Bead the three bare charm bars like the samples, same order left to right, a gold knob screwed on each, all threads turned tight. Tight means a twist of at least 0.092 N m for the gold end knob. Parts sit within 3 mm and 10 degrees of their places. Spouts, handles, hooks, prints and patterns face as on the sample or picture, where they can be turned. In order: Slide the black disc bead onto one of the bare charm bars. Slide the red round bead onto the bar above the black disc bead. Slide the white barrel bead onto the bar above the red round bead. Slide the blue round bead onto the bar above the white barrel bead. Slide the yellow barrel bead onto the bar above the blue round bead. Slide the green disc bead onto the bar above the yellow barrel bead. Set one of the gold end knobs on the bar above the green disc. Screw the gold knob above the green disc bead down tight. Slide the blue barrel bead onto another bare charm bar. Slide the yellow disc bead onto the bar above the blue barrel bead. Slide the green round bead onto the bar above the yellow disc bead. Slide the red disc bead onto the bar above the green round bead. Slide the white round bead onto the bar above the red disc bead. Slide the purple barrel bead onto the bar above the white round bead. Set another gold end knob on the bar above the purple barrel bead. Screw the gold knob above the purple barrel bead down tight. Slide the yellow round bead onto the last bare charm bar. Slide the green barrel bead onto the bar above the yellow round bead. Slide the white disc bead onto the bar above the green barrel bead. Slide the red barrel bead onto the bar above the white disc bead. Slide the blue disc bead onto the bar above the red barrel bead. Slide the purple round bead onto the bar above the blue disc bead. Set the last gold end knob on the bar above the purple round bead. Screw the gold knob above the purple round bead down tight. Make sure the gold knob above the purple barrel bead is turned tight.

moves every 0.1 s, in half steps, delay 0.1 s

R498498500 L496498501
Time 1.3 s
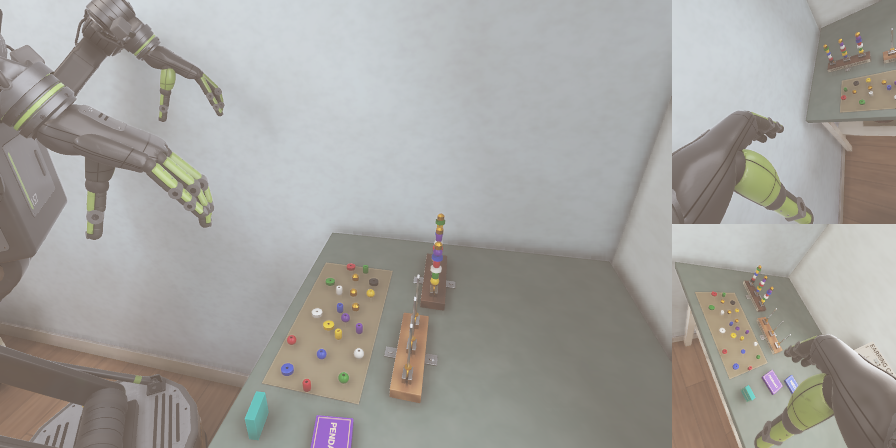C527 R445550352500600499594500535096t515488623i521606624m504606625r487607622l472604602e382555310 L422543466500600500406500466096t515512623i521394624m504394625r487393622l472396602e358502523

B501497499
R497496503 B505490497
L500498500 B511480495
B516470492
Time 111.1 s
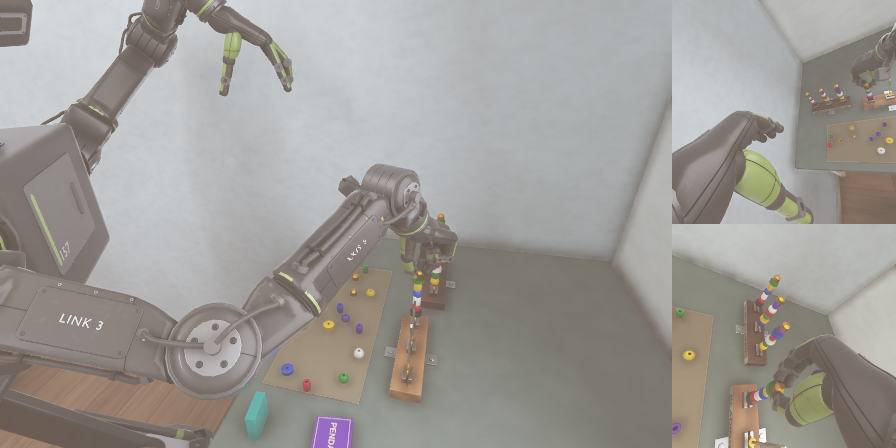C527 R535601394501600500572499569009t516535622i523559624m506558622r490540562l479539556e467577326 L463528441500600500403500477096t515512623i521394624m504394625r487393622l472396602e397508494

R501496502t499491503i501508502m500509504r500500502l500500502
Rt499491502i501508502m500509503r500500502
Rt499496501i500502501m500502501r500500502l500500502
Rt500501500i500499500m500499500
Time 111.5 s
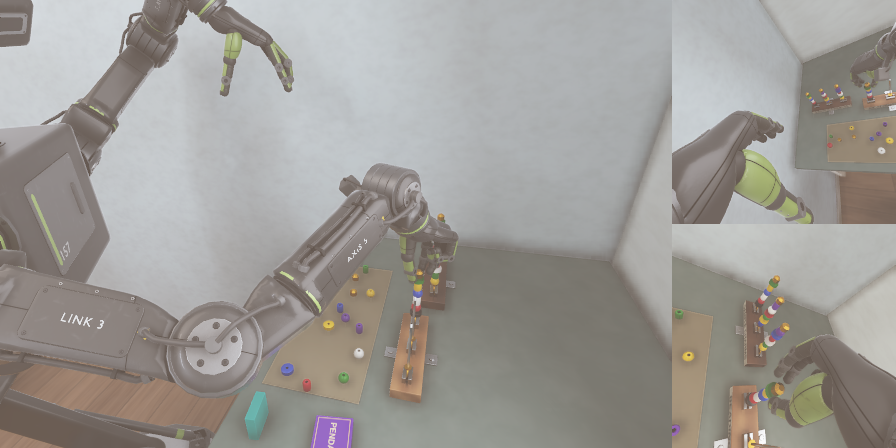C527 R536601394501600500572499569026t515526625i524567626m506567626r490540565l479539558e467577327 L464528442499600500403499477096t515512623i521394624m504394625r487393622l472396602e397508494

hold
hold
R494500496501500502500t500507500i500494500m500494500
R493500494500500504500
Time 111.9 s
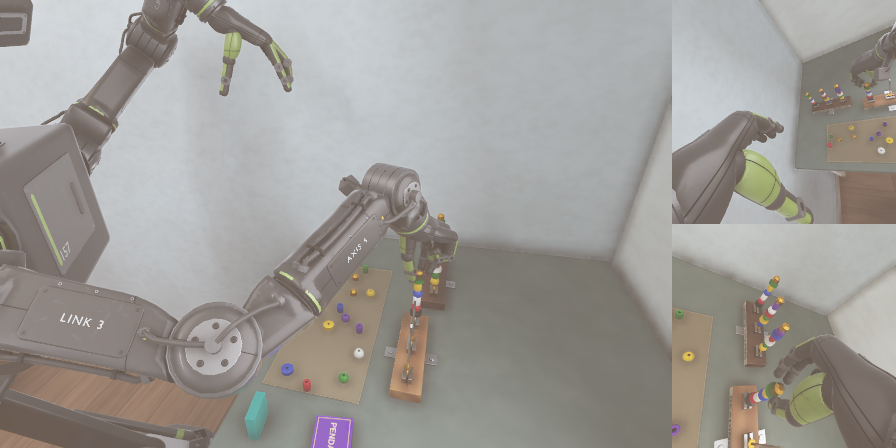C527 R535601394501600501572499569020t515529625i524564626m506564626r490540566l479539560e467577326 L464528442500600500403500477096t515512623i521394624m504394625r487393622l472396602e397508494

R494500496t500506500i500494500m500494500
Rt500506500i500493500m500494500
Rt500506499i500499499m500499499
Rt500505498i499496498m500496498
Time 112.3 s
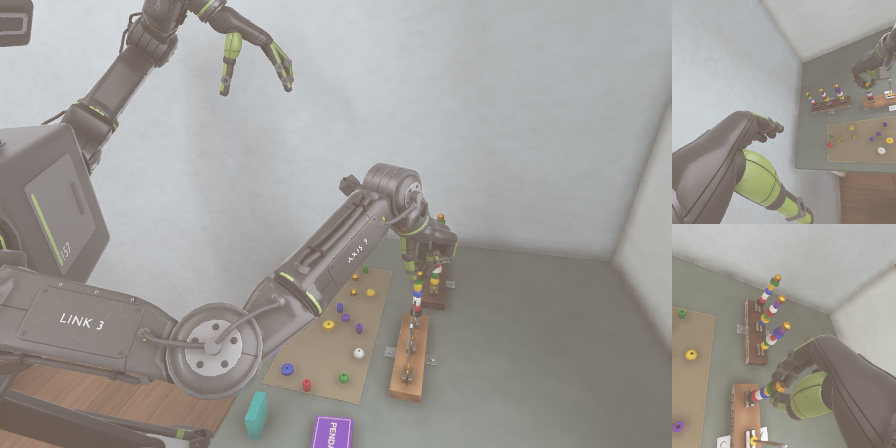C527 R535601394499600500572500569010t515535625i525559626m506560627r490540566l479539560e467577326 L464528442500600500403500477096t515512623i521394624m504394625r487393622l472396602e397508494

Rt501514495i498492497m500492496r500500498l500500498
Rt503521491i497487496m499487494r500500497
Rt503524490i497486495m499486494l501500497
Rr500500497
Rt502516494i498490496m500491496r500500497l501501498
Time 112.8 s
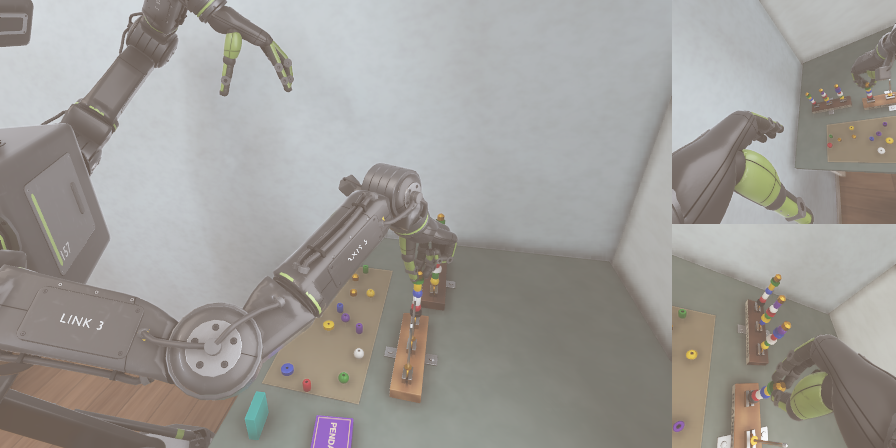C527 R535601394499600500572500569006t515537624i524558626m506559625r490540563l479539557e467577326 L464528442500600500403500477096t515512623i521394624m504394625r487393622l472396602e397508494

R497498499500504500500t502517493l501501498
R497498499500524500500t502520492i498489496m500490495r500500497l500500498
R497498499500544500500t502518493i498490496m500491496l500500498
R497498499500554500500r500501497l500500498
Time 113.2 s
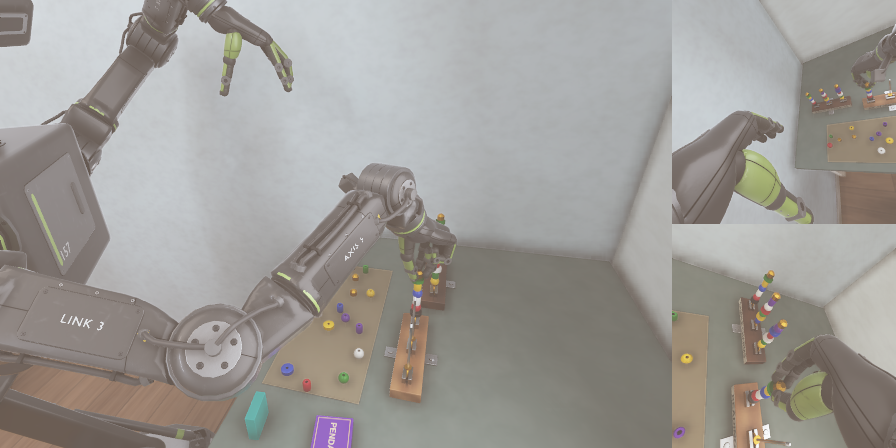C527 R535601394499600500583500556007t514537624i525558625m506559625r490540559l479540554e467578326 L464528442500600500403500477096t515512623i521394624m504394625r487393622l472396602e397508494

R499498498500552500500t503516494i497492497l500501498
R499498496500532500500t505517494i497491497r500501498l500501498
R499498496t505518494r500501498
Rl500501499
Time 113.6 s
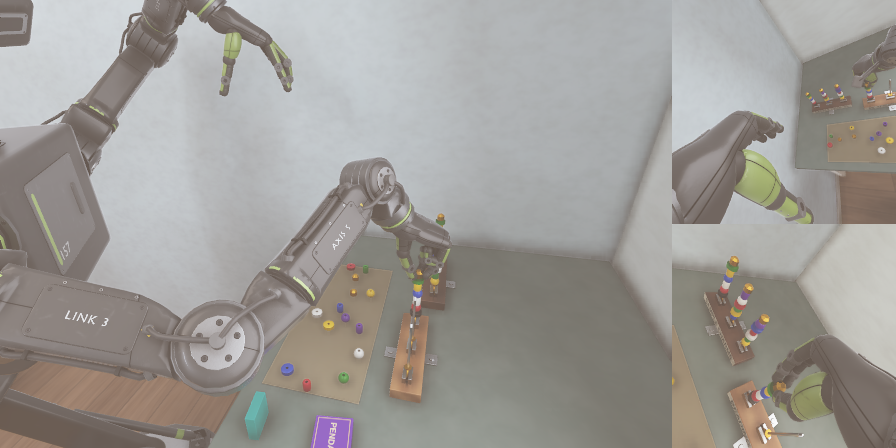C527 R535601394500600501594500534007t513537624i524558625m506559625r490541557l478541552e467579329 L464528442500600500403500477096t515512623i521394624m504394625r487393622l472396602e397508494

Rt505520492i498490496m499489495r499501499
R499498496500504500500t506524490i498488495m499487494r499502499
R499498498500516500500
R500498500500530500500t505520492i497489496m500490496
R500496500500540500500t505518493i497491496m500492497
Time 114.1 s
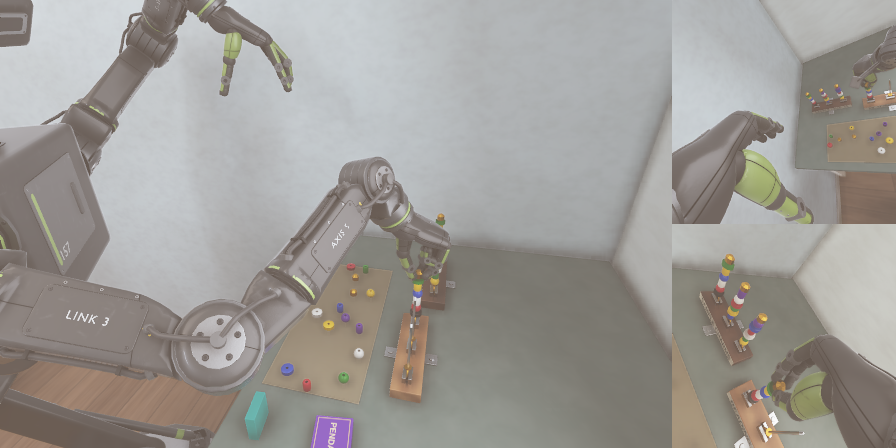C527 R535602394500600501597500526005t514537624i525557625m506557625r490543556l478542551e467578330 L464528442500600500403500477096t515512623i521394624m504394625r487393622l472396602e397508494

R499496498500542500500t505517494i497491497m500493498
R499496498500528500500m500493497
Rt505518493
hold
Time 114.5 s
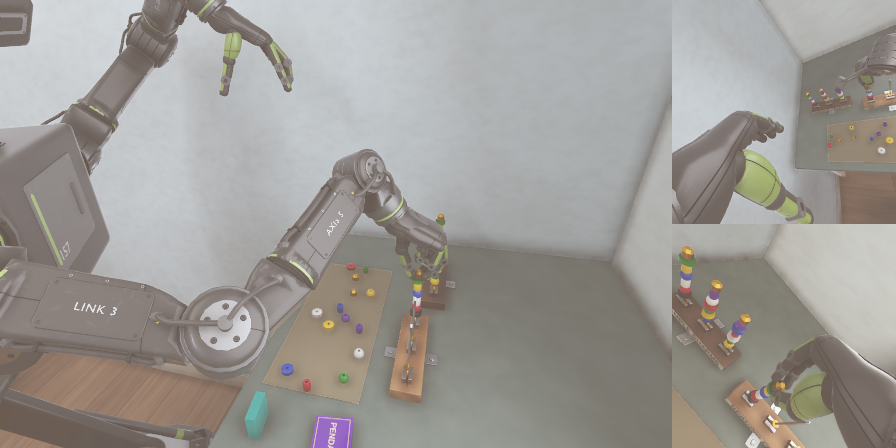C527 R535601394500600500600500502006t514536624i524558626m506558625r490543556l478542551e467578334 L464528442500600500403500477096t515512623i521394624m504394625r487393622l472396602e397508494

Rt505521492i497489496m499491496
R499498498500502500500t506524490i497487495m499490495
R499498498500516500500
R497496499500530500500
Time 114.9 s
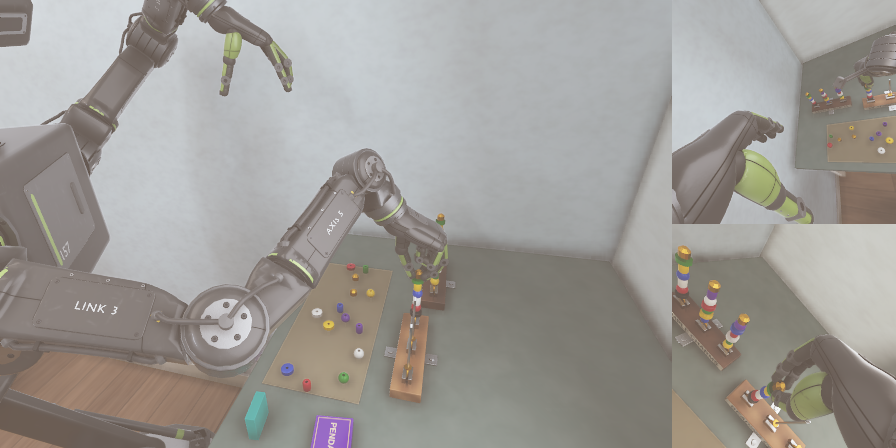C527 R535602394499600500600501500006t514537624i524558626m506557625r490543556l478542551e467578336 L464528442500600500403500477096t515512623i521394624m504394625r487393622l472396602e397508494

R500496500500540500500t506524490
R500496500500542500500t505521492i497489496m500492497
R497496499499528498500t505518493i497490496m500494498
Rt506521492i497489496m500493497
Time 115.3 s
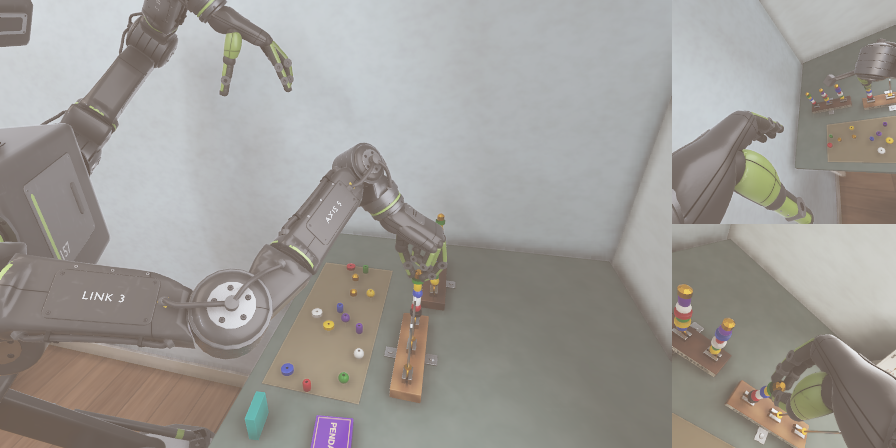C527 R535602394499600500596501472006t514537624i524558626m506557625r490543556l478542551e467576342 L464528442500600500403500477096t515512623i521394624m504394625r487393622l472396602e397508494

Rt506519493i497490496m500493497
hold
R499496498500502500500t506522491i497488495m500492496
R499496498500516500500t506524490i497486495m500491496
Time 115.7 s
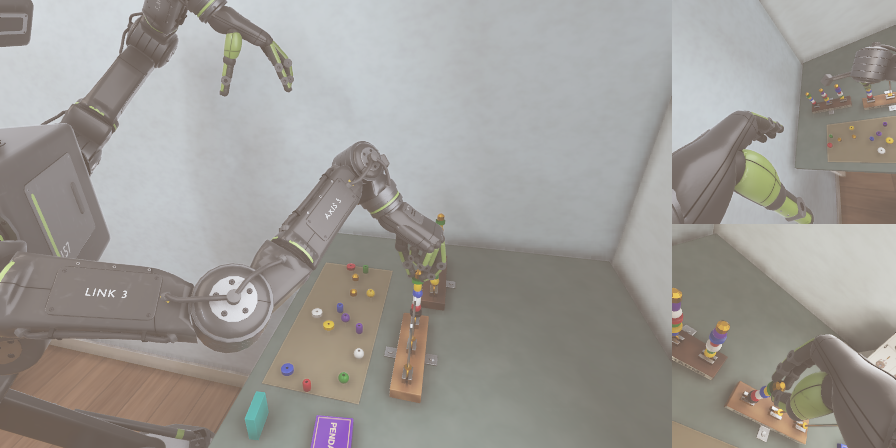C527 R535602394500600500595500470006t515536624i524558626m506557625r490543556l478542551e467576343 L464528442500600500403500477096t515512623i521394624m504394625r487393622l472396602e397508494

R499496498500532500500e501480530
R499496498500542500500
R499496498500542500500t505521492i498488495m499493497
R499496498500528500500t506523490i498487494m499492496
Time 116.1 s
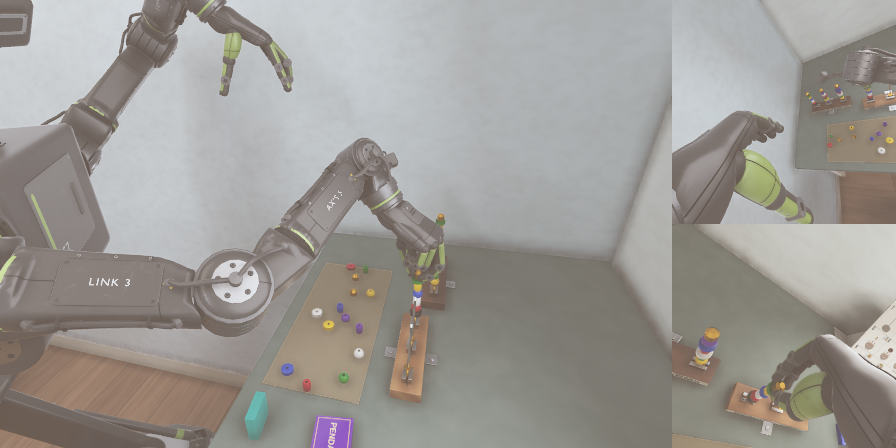C527 R535602394499600500585501448006t515536624i524558626m506557625r490543556l478542551e466572350 L464528442500600500403500477096t515512623i521394624m504394625r487393622l472396602e397508494

Rt506525490m500491496
Rt506522491i497489495m500492497
Rt507524490i496488495m500491496
hold
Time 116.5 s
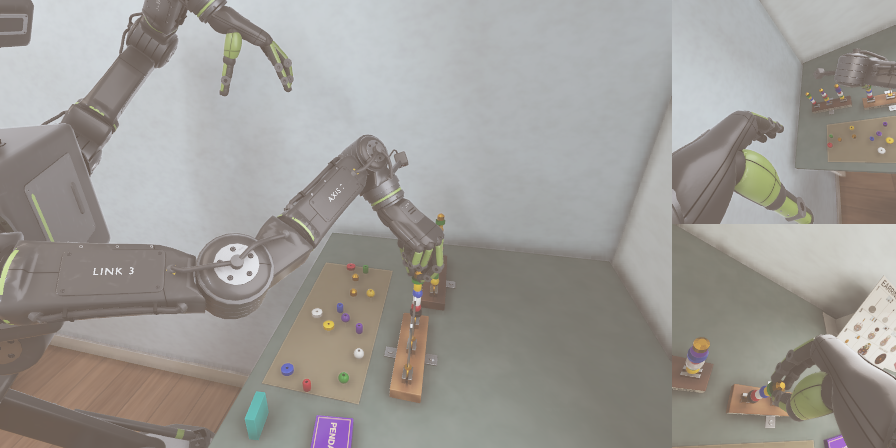C527 R535602394499600500581501441006t514536624i525557625m506557625r490543556l478542551e466571352 L464528442500600500403500477096t515512623i521394624m504394625r487393622l472396602e397508494

R499496496500502500500i497487495
R499496496502516499500
R499496498501530497500e497472533
R499496498499538498500
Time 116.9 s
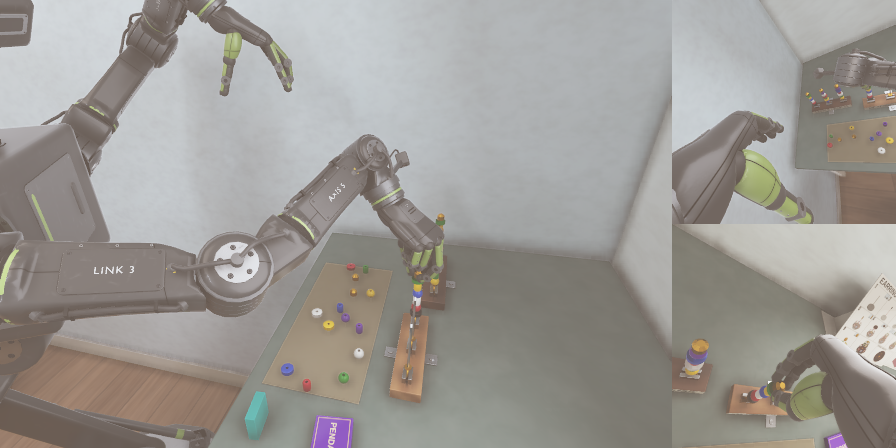C527 R535602394499600500576501435006t514536624i524557625m506557625r490543556l478542551e466569355 L464528442500600500403500477096t515512623i521394624m504394625r487393622l472396602e397508494

R499496496500536500500e492454546
R499496496500522500500
Rt506518493i497490496m500494498
Rt506520493i497489496
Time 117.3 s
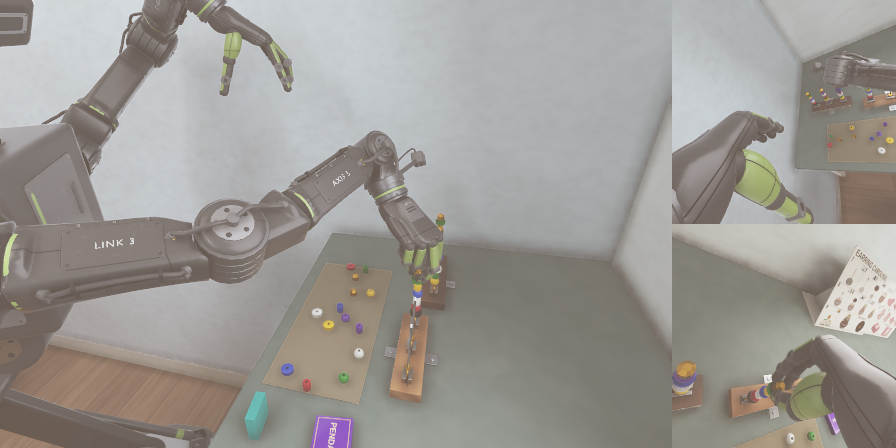C527 R535602395499600500561500421006t514536624i524558625m506557625r490543556l478542551e464563361 L464528442500600500403500477096t515512623i521394624m504394625r487393622l472396602e397508494

Rt507523491i497488495m500492497
Rt505518493i498490496m500494497
R499496496500498500500t502506498i499497499m500498499
R499496496500492500500t500499500i500501500m500501500
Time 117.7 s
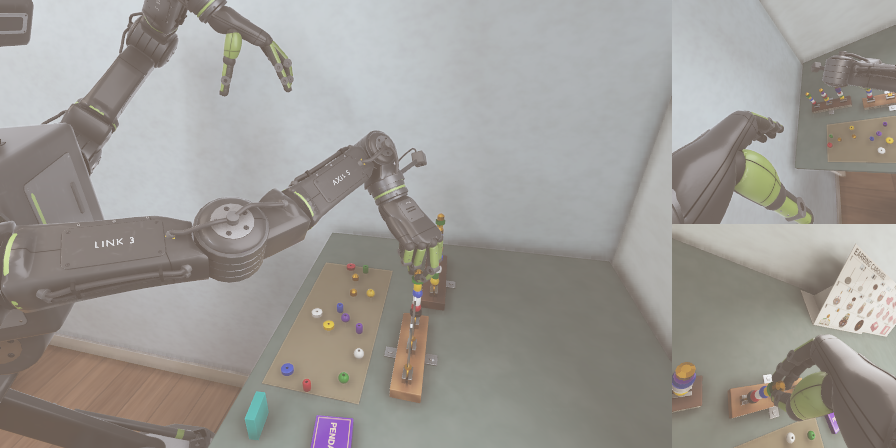C527 R535602395499600500561500421007t515536624i524558625m506557625r490543556l478542551e465563361 L464528442500600500403500477096t515512623i521394624m504394625r487393622l472396602e397508494

R499496496502484499500t500497500i500503500m500503500e511504472
R499496496502476499500t500496500i500505500m500505500
R497498499500452500500t500494500i500507500m500508500r500498504l501498503
R497502499501430502500i500505500m500506500l500499503e516528417
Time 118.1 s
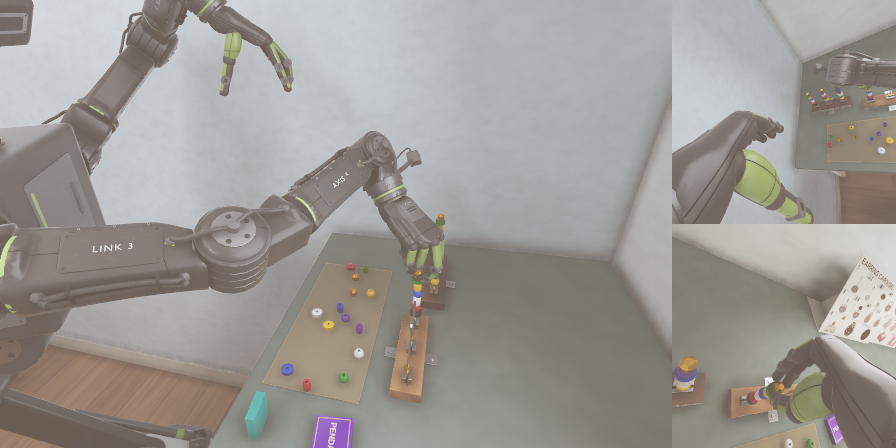C527 R535601394500600500573500431015t514532625i524562626m506561625r490543556l478542551e467566352 L464528442500600500403500477096t515512623i521394624m504394625r487393622l472396602e397508494

R497500497501420502500m500503500r500498507l501498505
R497500497501418502500t501500500i499500500r500500504l500499503
R497498499500418500500r500500504
R497498499502418499500l500500502
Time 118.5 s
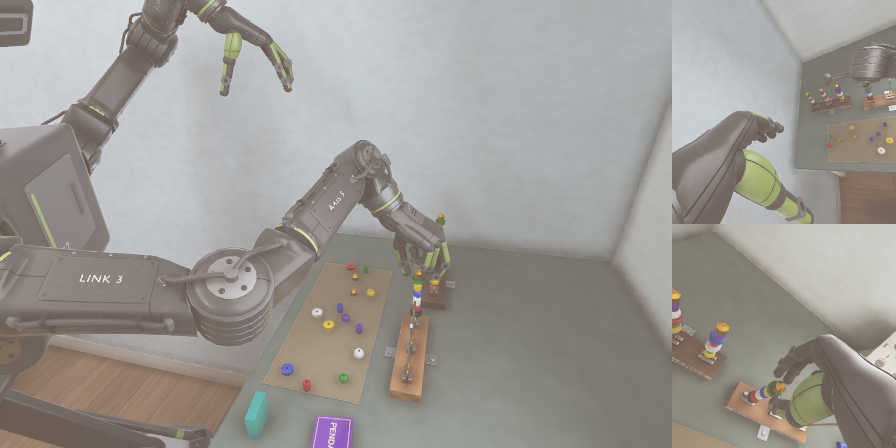C527 R535602394499600500599501484023t515528625i524566626m506566625r490541562l478540556e469571334 L464528442500600500403500477096t515512623i521394624m504394625r487393622l472396602e397508494

R497498499503418501500r500500502
R499498498501418502500r500500502
R499498498500418500500l501500502
R499498498502424499500r500499501
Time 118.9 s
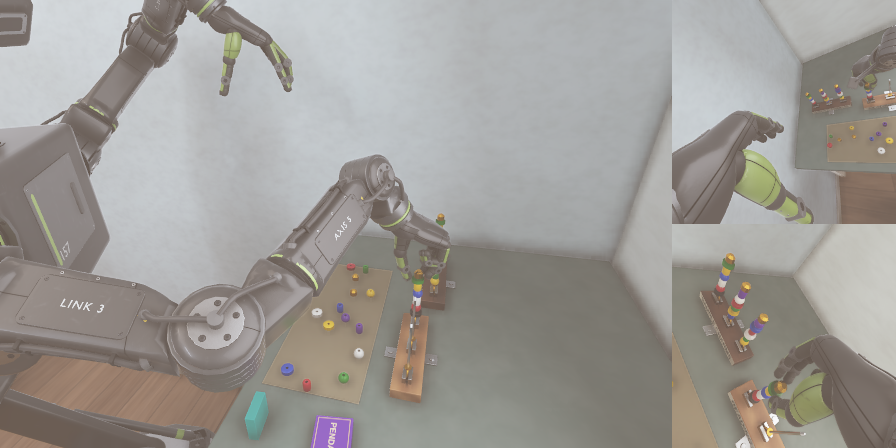C527 R535601394499600500589501545022t515528625i523565626m506566625r490541565l478540558e468573324 L464528442500600500403500477096t515512623i521394624m504394625r487393622l472396602e397508494

R499498498502452499500
hold
hold
R497498499500500500500
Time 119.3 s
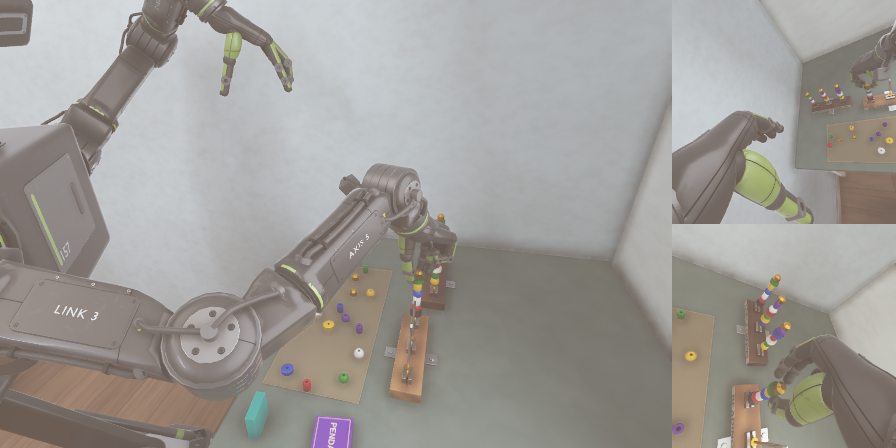C527 R535601394499600500573500568022t515528625i523565626m506566625r490540566l479539559e468573324 L464528442500600500403500477096t515512623i521394624m504394625r487393622l472396602e397508494

hold
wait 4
R496498500
hold
hold
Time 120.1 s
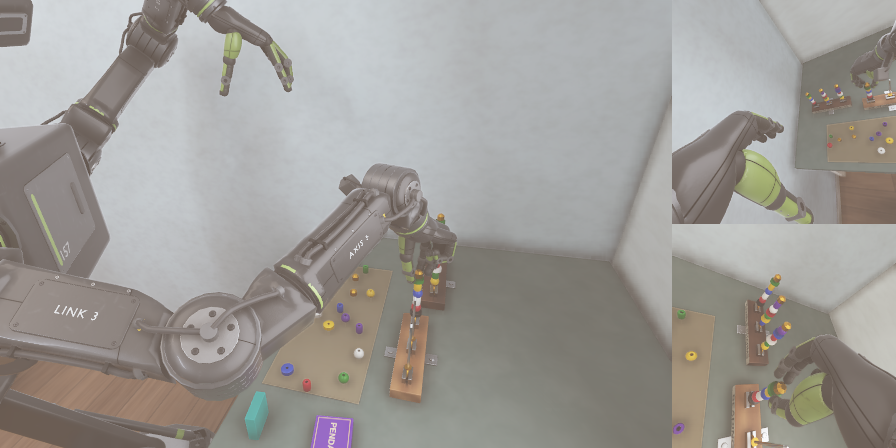C527 R534601394499600500573500569022t515528625i523565626m506566625r490540566l479539559e468573324 L464528442500600500403500477096t515512623i521394624m504394625r487393622l472396602e397508494

hold
R499498496t500506500i500494500m500495500
R500498496
Rt500506500i500494500m500495500
Rt500505500i500494500m500495500
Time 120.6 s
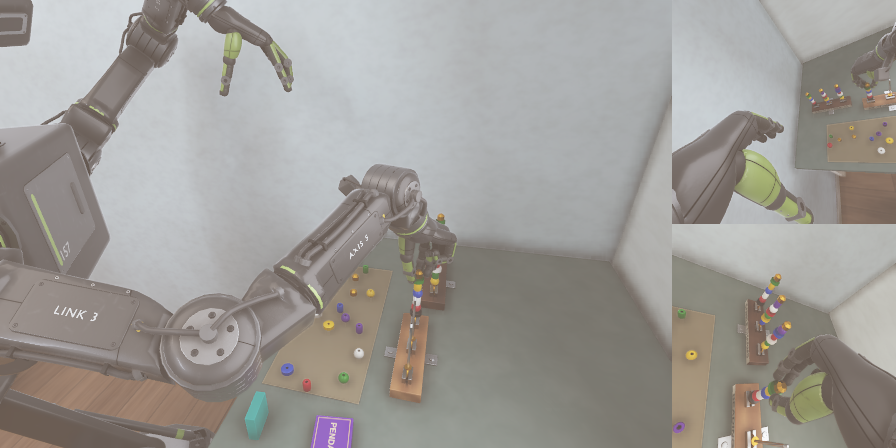C527 R535602394499600500573500568013t515533625i523561626m506561625r490540566l479539559e468573323 L464528442500600500403500477096t515512623i521394624m504394625r487393622l472396602e397508494

Rt500505500i500499500m500495500
Rt500502499i500497499m500499500
Rt501511496i499494497m500496497r500500499l500500499
Rt502520492i498489496m500492495r500500497l500500497
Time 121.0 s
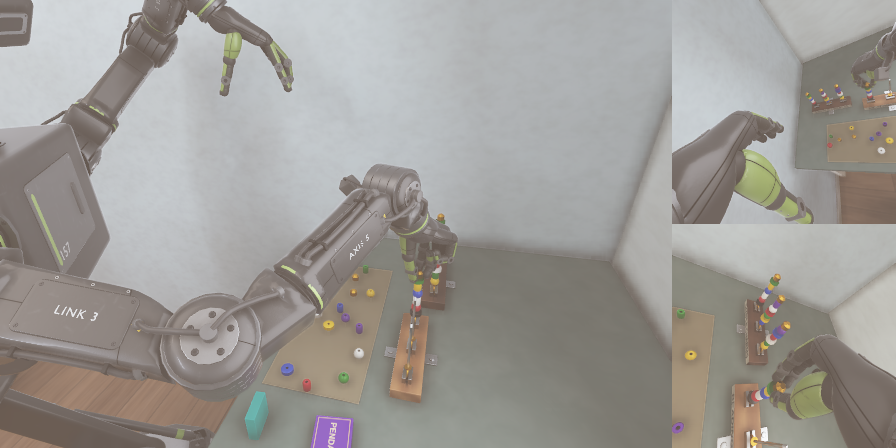C527 R535602394499600500573500569009t515535625i524559626m506560626r490540566l479539559e468573323 L464528442500600500403500477096t515512623i521394624m504394625r487393622l472396602e397508494

Rt502525490i498487495m499489494
Rr500500497l501501497
Rt502523490r500500497l501501498
R499496498500504500500i497489496m500489495l501501498
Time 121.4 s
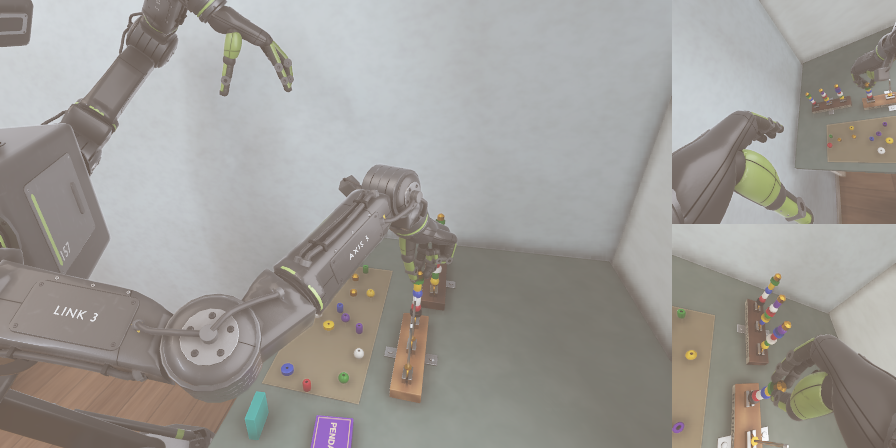C527 R535602394499600500573500569007t515537624i525557625m505560625r490540562l479540556e468573323 L464528442500600500403500477096t515512623i521394624m504394625r487393622l472396602e397508494

R499496498500524500500r500500497l500500498
R499496498498544501500
R499496498498554501500r500501497l500500498
R499496498499552498500
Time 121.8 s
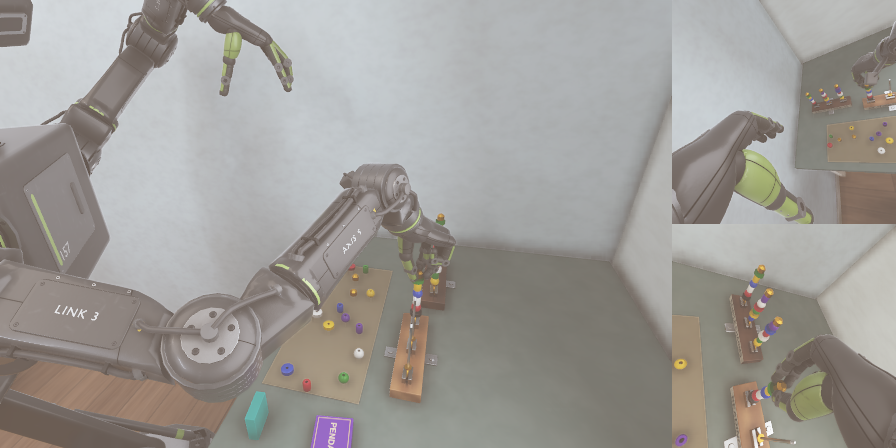C527 R535602394499600500589501546007t513537624i524556625m505560625r490540559l478540553e468573324 L464528442500600500403500477096t515512623i521394624m504394625r487393622l472396602e397508494

R499496498499532498500t506523491r500501498l500501498
R499496496500512500500
Rt508523490m500487494r500501499
R500496496
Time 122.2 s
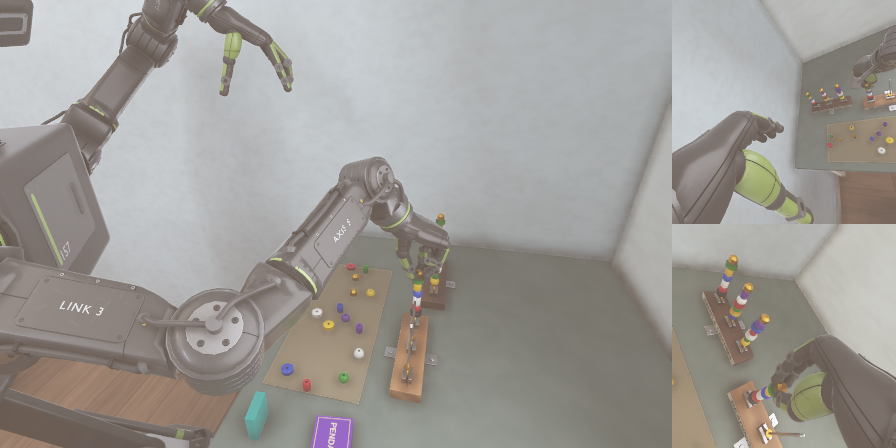C527 R535602394500600500594500533006t512537624i524555625m506560625r490541557l478541551e468573326 L464528442500600500403500477096t515512623i521394624m504394625r487393622l472396602e397508494

R500496496500502500500
R499496496501514502500t508524490r499501499
R499496496499526503500
R500496496498522501500
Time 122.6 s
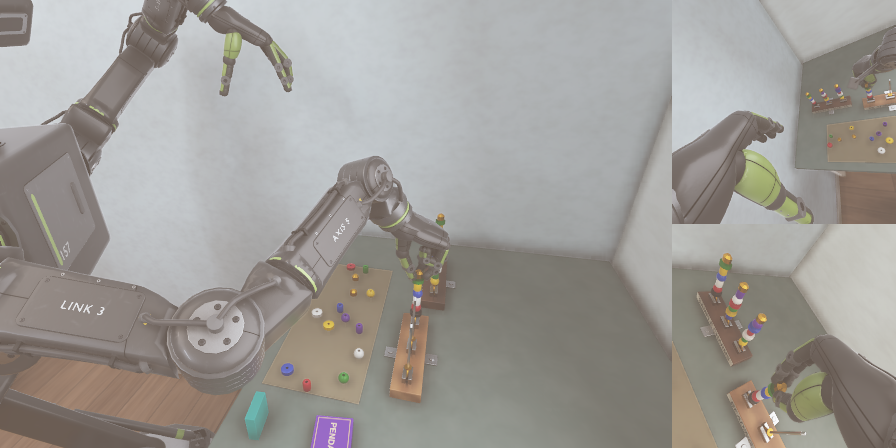C527 R535602394500600500597500523007t513536624i524555625m507561625r490542556l478541551e468573327 L464528442500600500403500477096t515512623i521394624m504394625r487393622l472396602e397508494

hold
Rt509524490
hold
R500496496501502502500
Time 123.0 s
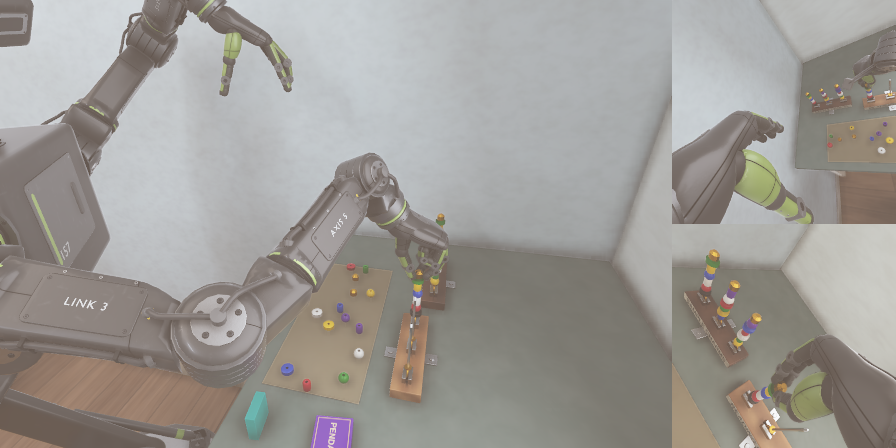C527 R535602394500600500598500519007t513536624i524555625m507561625r489542556l478541551e468573328 L464528442500600500403500477096t515512623i521394624m504394625r487393622l472396602e397508494

R500496496501514502500
R500496496500526500500e502492516
R500496496500520500500t510524490m499486493
hold
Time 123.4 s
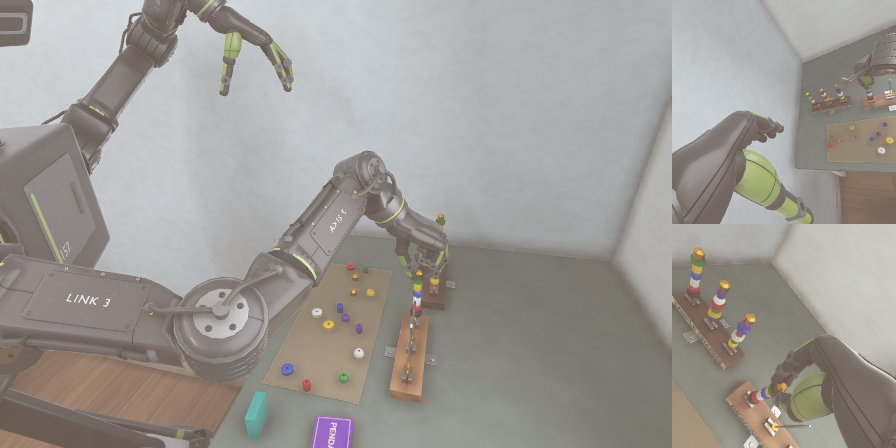C527 R535602394500600500600500507007t514536624i524555625m507561625r489542556l478541551e469572330 L464528442500600500403500477096t515512623i521394624m504394625r487393622l472396602e397508494

R498496494498502501500
hold
hold
R500496496501516502500
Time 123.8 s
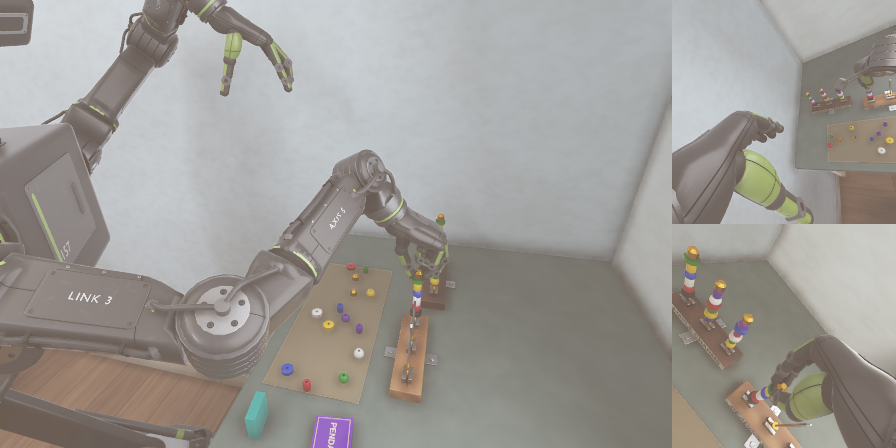C527 R535602394500600500600500506005t520538624i524555625m507561625r489542556l478541551e469572330 L464528442500600500403500477096t515512623i521394624m504394625r487393622l472396602e397508494

R500496494501532502500t501521491m498485492
R497496493500532500500t493516493i498491496m498489495
R495496493498526501500t492509496m499491496
R493496494498516501500
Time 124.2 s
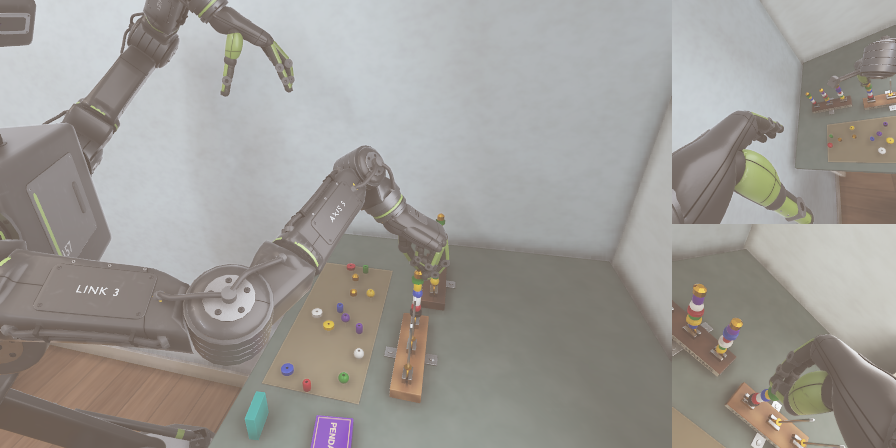C527 R535602395500600500599500485000t526550619i524555625m506556624r489542556l478541551e469571336 L464528442499600500403499477096t515512623i521394624m504394625r487393622l472396602e397508494

hold
hold
R497498497500500500500
hold
Rt492509496
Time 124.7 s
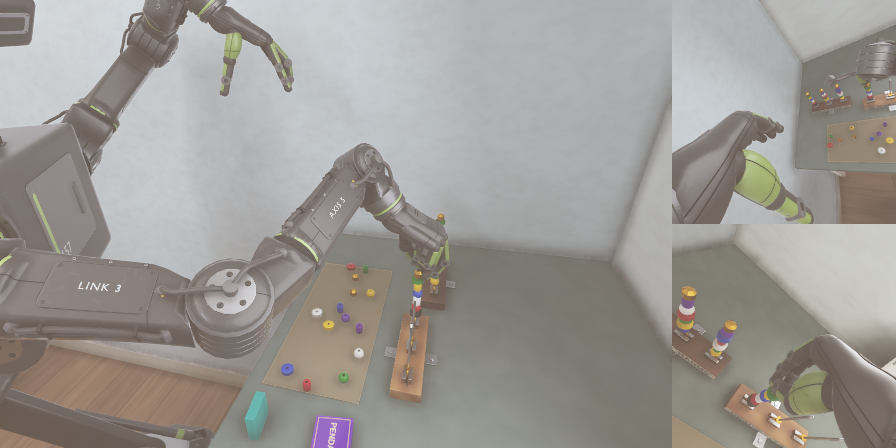C527 R536601394501600500598499481000t527550619i524557625m506556624r489542556l478541551e469571336 L464528442500600500403500477096t515512623i521394624m504394625r487393622l472396602e397507494

hold
R497498499500500500500
hold
R497498497
Rt492508496
R497498499500500500500t492508495i497489496
hold
Rt492507495i498490496
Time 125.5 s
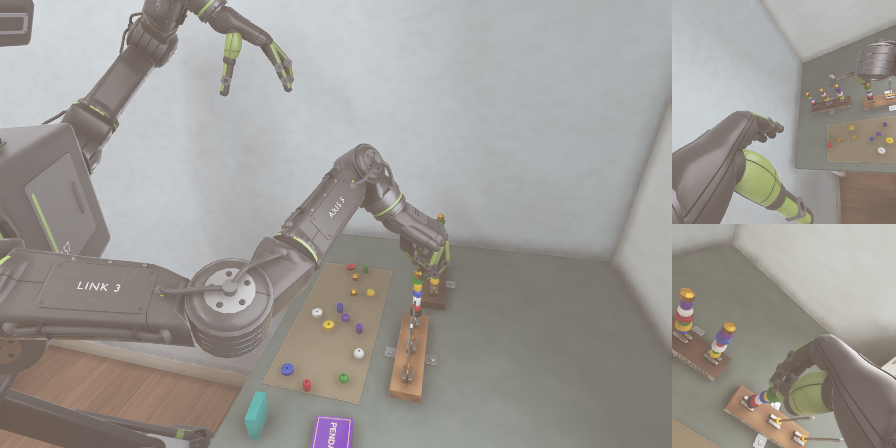C527 R536601395502600500598499481000t526549619i523557625m506555623r489542556l478541551e469571337 L464528442500600500403500477096t515512623i521394624m504394625r487393622l472396602e397508494

hold
Ri498491497
R495496498t495504497i498493498m500495498
Rt493493501i500501500m500502500r500499503l501499502
Rt491479504i502511502m500510502r501498508l501498505
Rt490474505i502515502m500513502r501499506l501498507
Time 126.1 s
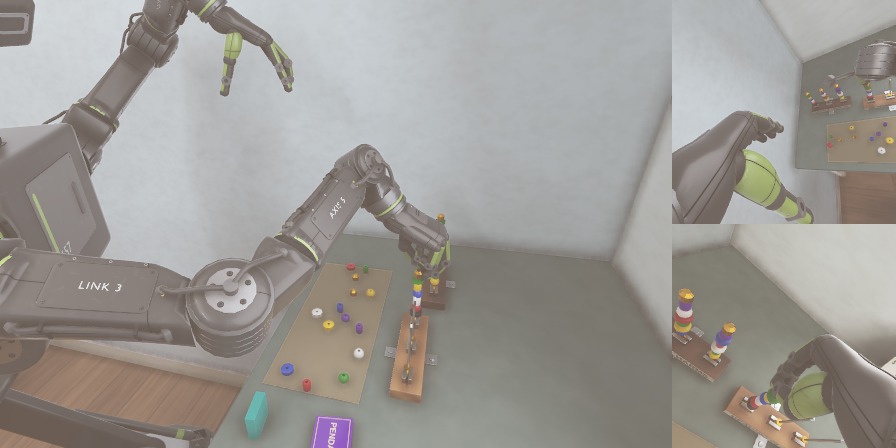C527 R536601395502600500598498481000t524545618i523559626m506557624r490541559l479540554e469571337 L464528442499600500403500477096t515512623i521394624m504394625r487393622l472396602e397508494

Rt489474506i501512501
Rt491481504i500505500r500500502l500500503
Rt497496501i500500499r500499503l500500502
Rt501503500r499500502
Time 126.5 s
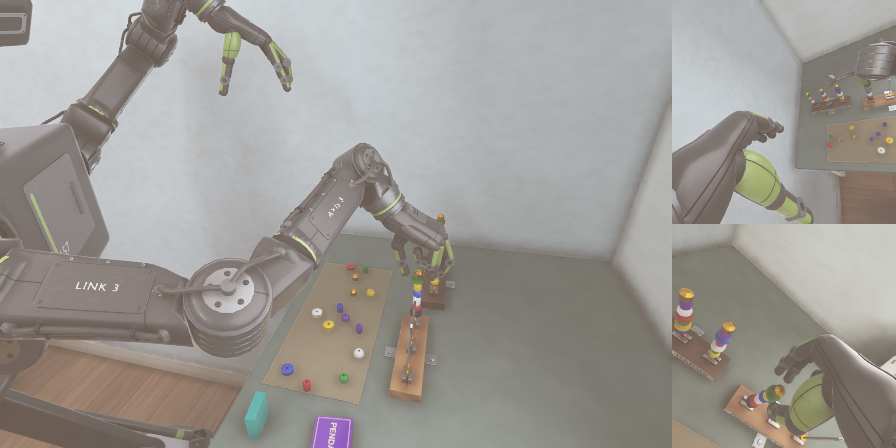C527 R536601394501600500598499481035t513519624i524570627m506567625r490540564l479539559e469571337 L463528442500600500403500477096t515512623i521394624m504394625r487393622l472396602e397508494

Rt502506500i500499499r500500502
Ri500499500r500500501
Ri500499500
Rt500501500
Rt500501500
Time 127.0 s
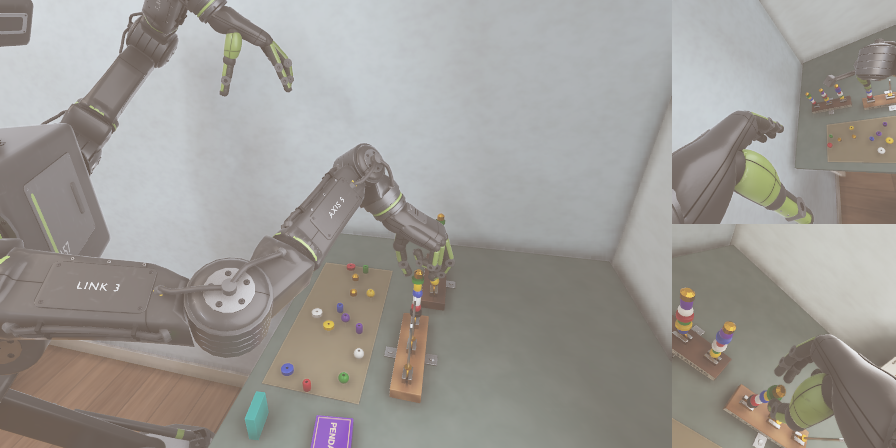C527 R536601394501600500598499481028t515525624i524568626m506567625r490540566l479539560e469571337 L464528442500600500403500477096t515512623i521394624m504394625r487393622l472396602e397508494

R497498497500496500500t501500500i500496499m500499500
R494500496499486503500t501507499i499493498m500496499r500500499l500500499
R492500495500470504500t500501500i500497499m500499500r499500500
R494500496501446502500t501510498i499495499m500496499r500500498l500500498
R497498497500430500500t500501500i500501500m500499500r500500501l501500500
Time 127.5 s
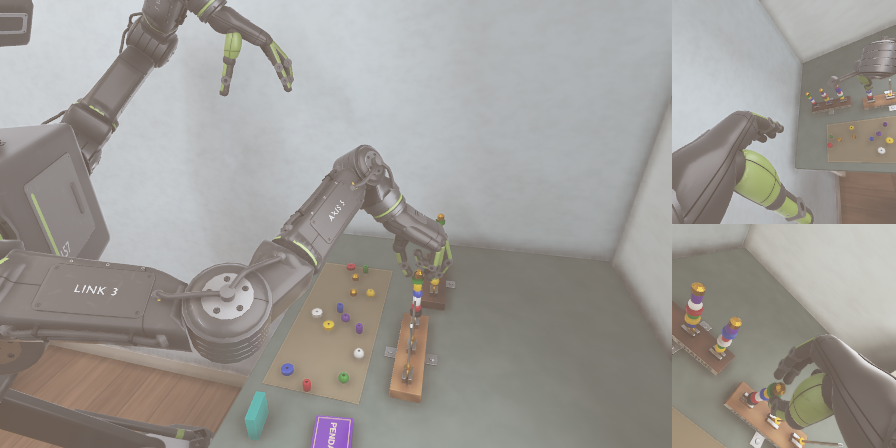C527 R535602394499600500600501498021t515528624i523563625m506565625r490540566l478539559e469573331 L464528442500600500403500477096t515512623i521394624m504394625r487393622l472396602e397508494

R499496496500426500500t500508498i500497499m500496498r500500499l501500499
R499498498501424502500t499496502i501504501m500502501r500500501l500500501
R499500498501424502500l500500501
R499498498502438499500
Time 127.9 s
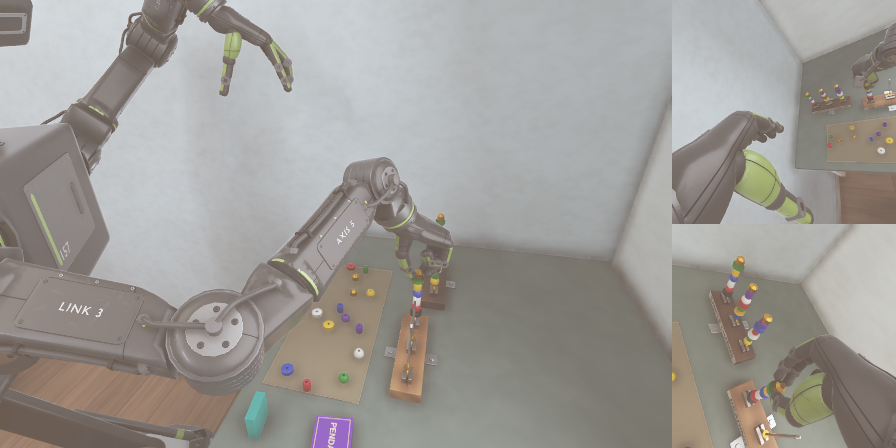C527 R535602394499600499585501552017t515531624i524563625m506564624r490540565l479539559e468573325 L464528442500600500403500477096t515512623i521394624m504394625r487393622l472396602e397508494

R497496499501468497500i500501500
hold
hold
hold
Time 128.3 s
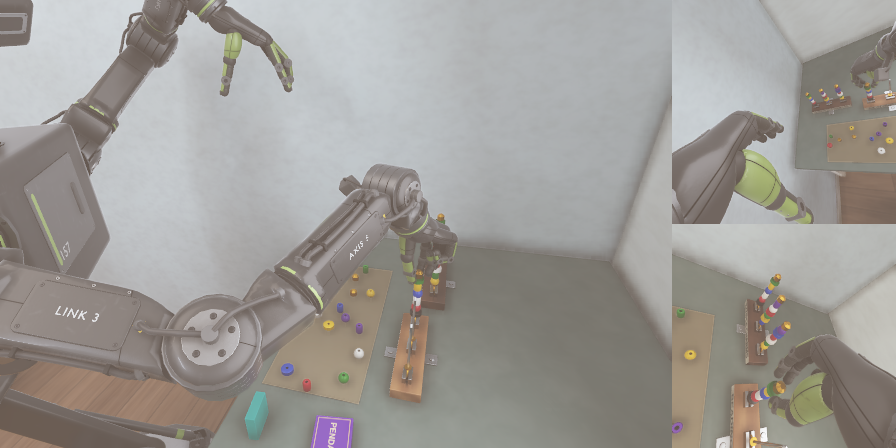C527 R535601394500600500573500569022t515528625i524565625m506565625r490540566l479539560e468573324 L464528442500600500403500477096t515512623i521394624m504394625r487393622l472396602e397508494

R497498499501500502500t500507499i500496500m500495500
R497498497
Rt500506500i500496500m500495500
Rt500504500i500496500m500495500
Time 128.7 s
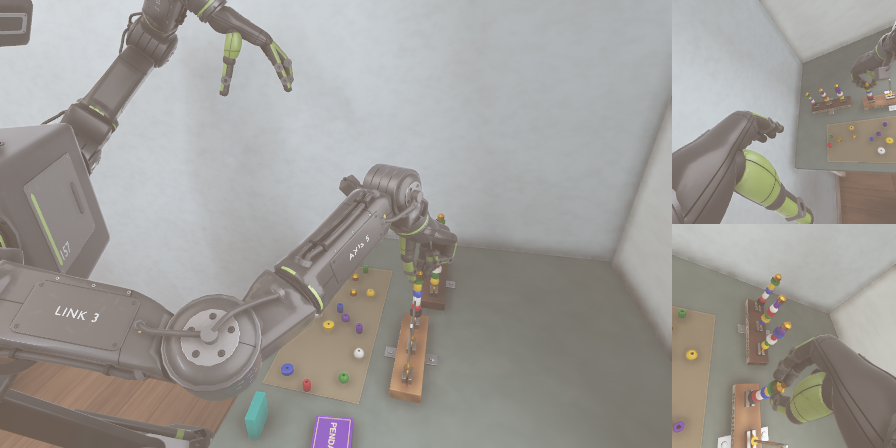C527 R535601394499600500573501569012t515534624i524562625m506561626r490540566l479539560e468573324 L464528442500600500403500477096t515512623i521394624m504394625r487393622l472396602e397508494

Rt500503500i500496500m500497500
Rt500499500i500497500m500499499
Rt501509497i499497499m500495497r500500499l500500499
Rt502518493i498493497m499491495r500500497l500500497
Rl501500497
Rr500500497
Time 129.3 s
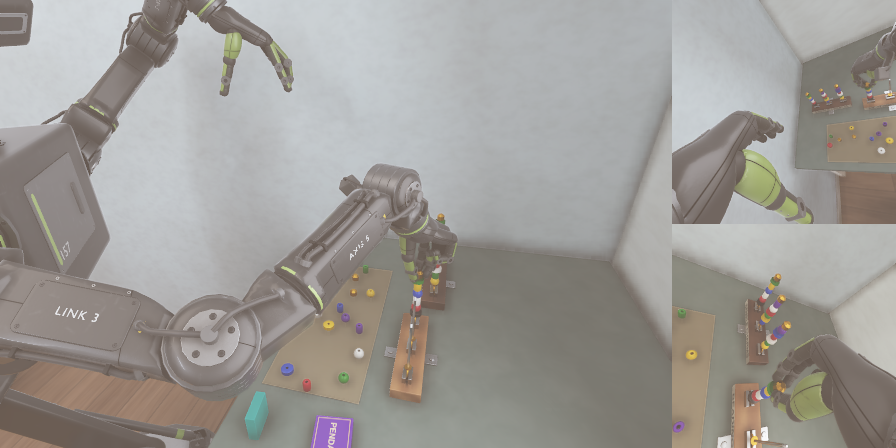C527 R535601394499600500573501569008t515536624i523559625m506559625r490540564l479539558e468573324 L464528442500600500403500477096t515512623i521394624m504394625r487393622l472396602e397508494

Rm500491497r500500497l501501498
R499498498500504500500t502515495l501500498
R497498499500524500500r500500497l500500498
R497498499500544500500m500492497r500500497l500500498e503494503
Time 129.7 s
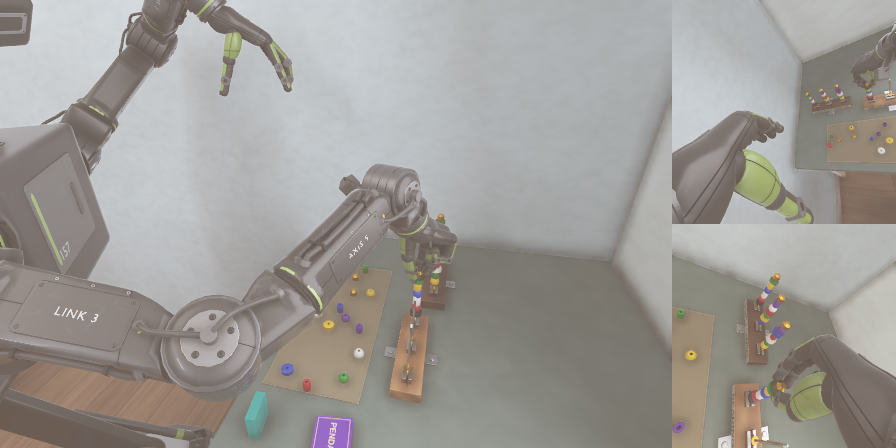C527 R535601394499600500577500563008t515536624i523559625m506559625r490540560l479539555e468574324 L464528442500600500403500477096t515512623i521394624m504394625r487393622l472396602e397508494

R497498499500554500500
R499498498500552500500r500501498l500501498
R499498498500532500500
Rt505517494i499493498m499491496r500501498l500501498
